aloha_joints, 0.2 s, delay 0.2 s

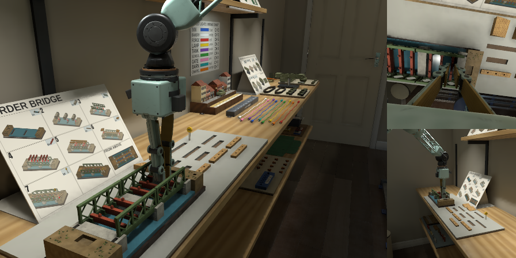R joints -25 53 77 0 50 25, 884 392 91, 1 0 -100, -1 -100 0, 16. Torso joints 163. Camera 490 1019 430, 42 -86 -29, -90 -44 0
[-0.429, 0.927, 1.337, 0.003, 0.870, 0.440, 0.09, 0.163]

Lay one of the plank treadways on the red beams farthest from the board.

[-0.420, 0.896, 1.343, 0.002, 0.895, 0.431, 0.10, 0.163]
